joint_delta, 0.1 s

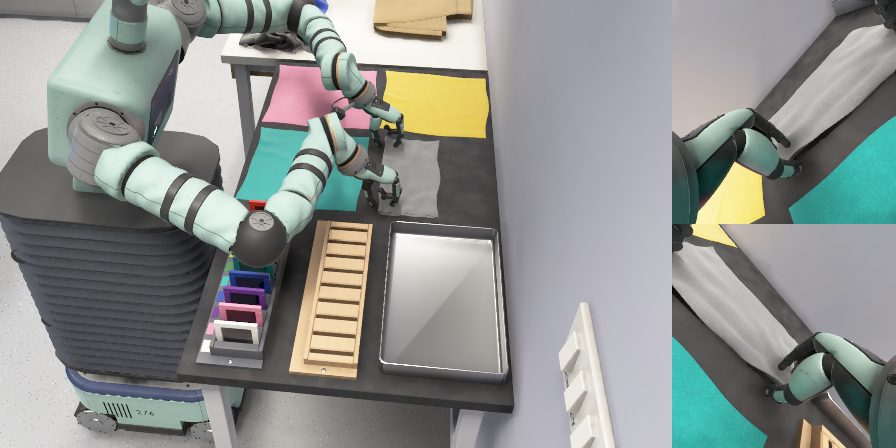R joints 83 43 -67 107 67 -102 113, 580 -55 14, 9 0 -100, 100 0 9, 15, tips 12 20 104, 13 58 105, 6 37 62. L joints 73 55 -58 113 66 -95 102, 581 140 15, 8 0 -100, -100 0 -8, 14, tips 12 -20 105, 13 -55 105, 5 -36 62. Torso joints 138. Base. Camera 597 -1111 973, -8 71 -70, 99 10 0

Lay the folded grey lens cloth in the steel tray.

R499499499498497502499485t500504500i500497500m500500499 L498499499497494503498490t501492499i501505500m500499500 B500500500
